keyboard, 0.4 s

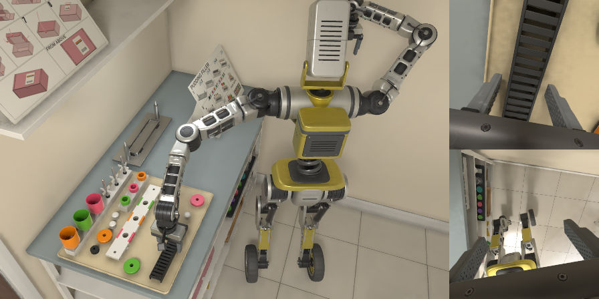R 527 835 1478, 0 100 0, 100 0 3, 110. L -172 1212 738, 0 100 0, -94 0 33, 63. Base. Camera 1250, 1 70 72, 100 -2 0

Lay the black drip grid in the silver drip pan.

L> a1 f1 s3
